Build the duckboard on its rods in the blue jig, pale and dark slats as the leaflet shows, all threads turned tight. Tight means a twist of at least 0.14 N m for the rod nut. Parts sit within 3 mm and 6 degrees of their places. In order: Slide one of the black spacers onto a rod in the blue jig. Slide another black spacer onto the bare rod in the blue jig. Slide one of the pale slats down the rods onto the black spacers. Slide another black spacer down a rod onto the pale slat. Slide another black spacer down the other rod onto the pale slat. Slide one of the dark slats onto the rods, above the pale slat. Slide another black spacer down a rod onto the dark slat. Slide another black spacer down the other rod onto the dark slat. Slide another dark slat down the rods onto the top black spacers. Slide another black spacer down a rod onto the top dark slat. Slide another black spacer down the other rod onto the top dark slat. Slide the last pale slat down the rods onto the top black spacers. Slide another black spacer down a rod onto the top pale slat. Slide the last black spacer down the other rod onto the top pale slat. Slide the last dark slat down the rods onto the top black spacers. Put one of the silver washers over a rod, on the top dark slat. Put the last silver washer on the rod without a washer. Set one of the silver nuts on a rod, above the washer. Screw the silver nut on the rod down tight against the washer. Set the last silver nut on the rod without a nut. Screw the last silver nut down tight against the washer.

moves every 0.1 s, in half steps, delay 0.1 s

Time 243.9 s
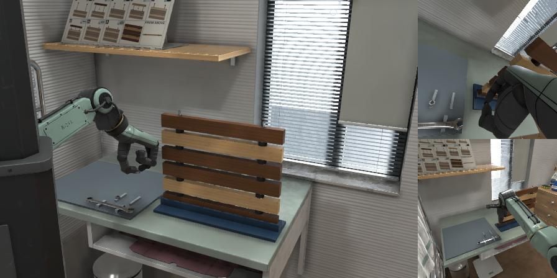C518 R451615520500600501578500563001t522540629i525566632m508554578r487551569e388572423

R556422457497484500500
R564424463499484501500
R572426472500484500500
R577428478499484499500
R584432485497486500500
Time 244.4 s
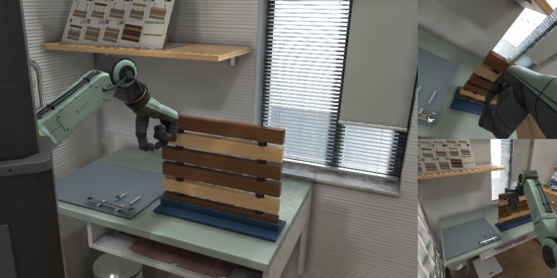C518 R467594509500600501567499574001t522540629i525566632m508554578r487551569e392572430

R588438490497488500500
R591442495499488501500
R591444498500488500500
R592446500499488499500
R593452498499488499500
